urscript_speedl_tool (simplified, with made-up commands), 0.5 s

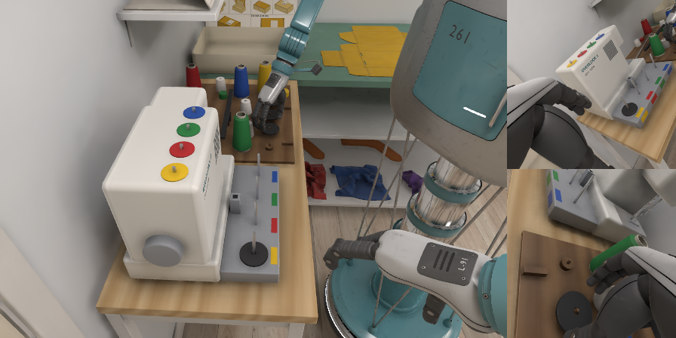R 48 572 855, 0 100 0, -68 0 -73, 63, tips 15 8 125, 21 86 126, 4 86 125. L 149 369 214, -8 96 26, 82 21 -53, 96, tips 15 12 123, 21 -106 124, 4 -106 125. Base. Camera 624, 0 66 75, 100 0 0

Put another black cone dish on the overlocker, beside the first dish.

right: speedl(in_tool([-0.001, 0.000, 0.038, 0.00, 0.00, 0.00]), a=5)
right: rq_move(87)
right: set_thumb([0.000, 0.000, 0.000])
right: set_index([0.000, 0.000, 0.000])
right: set_middle([0.000, 0.000, 0.000])
left: speedl(in_tool([0.000, 0.000, 0.000, 0.00, 0.00, 0.00]), a=5)
left: rq_move(0)
left: set_thumb([0.000, 0.000, 0.000])
left: set_index([0.000, 0.000, 0.000])
left: set_middle([0.000, 0.000, 0.000])
set_base([0.000, 0.000, 0.000])
